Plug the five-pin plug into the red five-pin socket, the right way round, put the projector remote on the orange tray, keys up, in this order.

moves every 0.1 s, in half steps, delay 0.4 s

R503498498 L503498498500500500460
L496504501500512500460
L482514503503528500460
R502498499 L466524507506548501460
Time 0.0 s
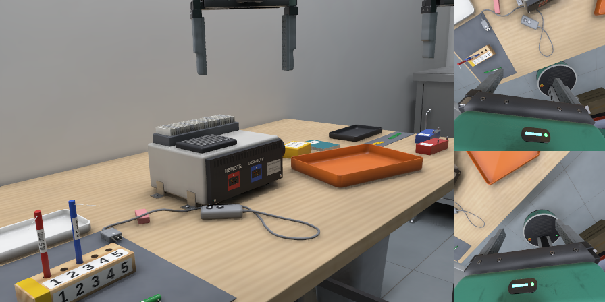C514 R600511441500600500598500518110e692470437 L505512403500600500598500519110e486477313

L454534511507566500472
L451540513509578499500
L449542515508580497500
L448540513506580498500
L449540512508580497500
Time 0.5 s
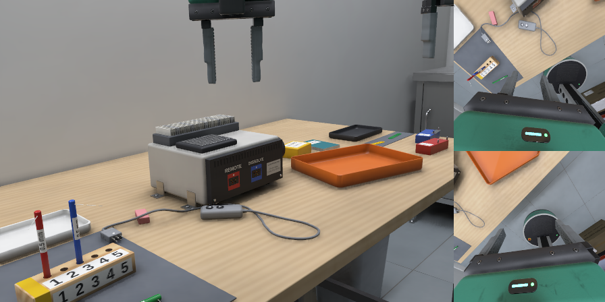C514 R600511441500600500598500518110e692470437 L498518404501600503599500486042e485480312

L449542512507580495500
L449542512507582495500
L449540512505582494500
L448540510504580495500
L448540510504580495500e501496546
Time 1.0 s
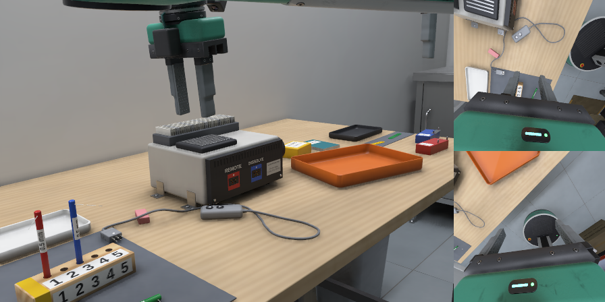C514 R600511441500600500598500518110e692470437 L483530408509599506563499423042e485483312

L449540507503580493500e501502556
L449542507500580493500e505496565
L447542508499582496500e508494573
L443546509499580496500e511502583
L440556509498576494500e516506592
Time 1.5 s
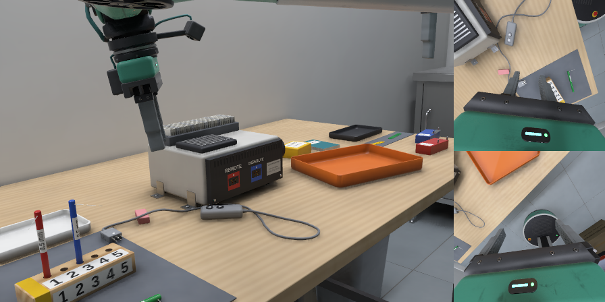C514 R600511441500600500598500518110e692470437 L468542411518598499494500400042e485482322

L443562509498558497500e519520585
L450564509500532500500e515540573
L465556506501512502500e513540552
L480538502e508530539
L490518500
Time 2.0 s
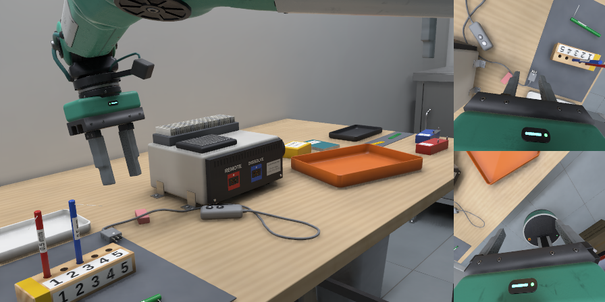C514 R600511441500600500598500518110e692470437 L453556414518597484433500426042e488484342

hold
L502498499
L502496499500500500500
hold
hold
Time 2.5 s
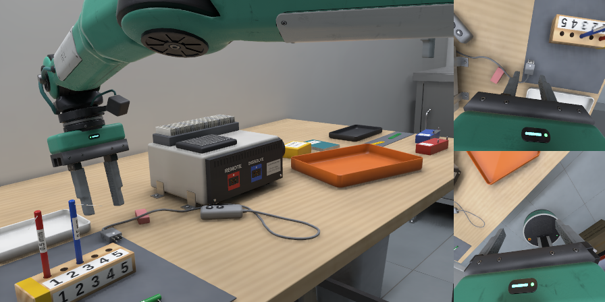C514 R600511441500600500598500518110e692470437 L447566415517597483429500430042e490490349

L505510497
L505530497498502501500
L506538498
L504532499
L503526498
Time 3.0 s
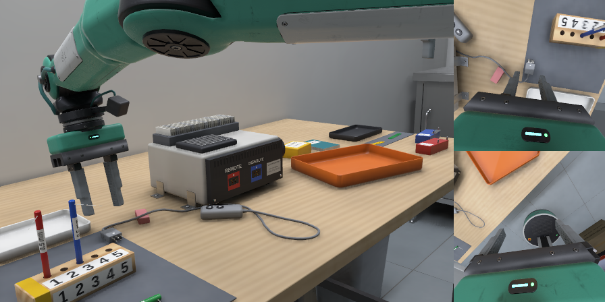C514 R600511441500600500598500518110e692470437 L447567415517597483429500430042e490490350

L503522498
L503514498
hold
hold
L503498498500500500460
